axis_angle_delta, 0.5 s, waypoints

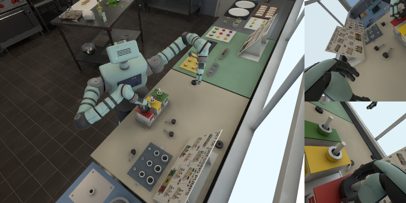R 374 -2 143, -1 0 -100, 59 81 -1, 42, tips 13 12 104, 20 65 105, 5 67 105. L 412 380 250, 0 0 -100, -82 58 0, 46, tips 13 -10 104, 20 -68 106, 5 -68 105. Base. Camera 1020 -205 1019, -59 24 -77, 45 89 -7

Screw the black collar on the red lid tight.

right position: 0.2 0.1 -0.1; rotation: 0.00 -0.01 -1.00 57.1; gripper: 2.7; thumb: 0.1 1.8 -0.4; index: -0.1 -1.0 -0.1; middle: 0.0 -1.1 -0.2
left position: 0.0 0.0 0.0; rotation: 0.63 -0.77 0.10 0.1; gripper: 4.6; thumb: 0.0 0.0 0.0; index: 0.0 0.0 0.0; middle: 0.0 0.0 0.0
